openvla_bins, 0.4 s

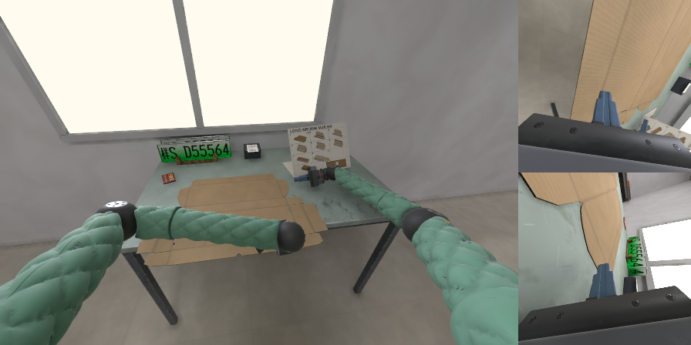R 214 41 1085, -95 19 26, -30 -81 -50, 0. L 68 256 742, -10 33 94, -18 -93 31, 0. Base. Camera 1537, 0 -83 -55

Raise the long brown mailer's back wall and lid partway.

128 128 129 128 128 128 0 183 148 140 163 129 141 1 128 128 128
